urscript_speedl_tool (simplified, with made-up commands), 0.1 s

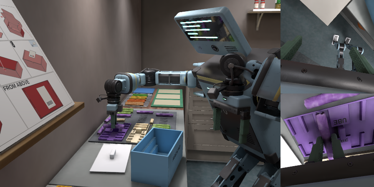R -139 459 1366, -1 100 0, 14 0 99, 20. L 271 289 791, -1 100 0, -36 0 93, 110. Base. Camera 519, 0 21 98, 100 0 0

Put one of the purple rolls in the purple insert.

right: speedl(in_tool([-0.010, -0.002, 0.035, -0.02, -0.04, 0.00]), a=5)
right: rq_move(209)
left: speedl(in_tool([0.000, 0.000, 0.000, 0.00, 0.00, 0.00]), a=5)
left: rq_move(0)
set_base([0.000, 0.000, 0.00])
